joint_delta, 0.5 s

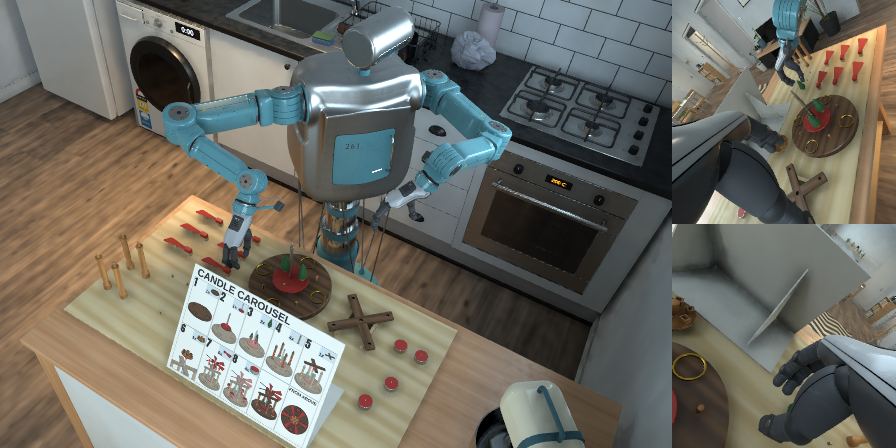R joints 105 92 -113 130 -135 78 -85, 384 -449 1038, 4 6 -100, 67 -74 -1, 35, tips 15 22 125, 24 72 126, 7 72 125. L joints 95 14 -74 78 102 -72 -23, 478 -48 1181, 0 0 -100, -5 100 0, 96, tips 15 12 123, 21 -106 124, 4 -106 125. Torso joints 387. Base. Camera 1460 -623 2264, -66 27 -70, 31 95 8

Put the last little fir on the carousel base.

R490631469298643152047501t500500500i500499500m500500500 L498500499500499501499500 T502 B500500500
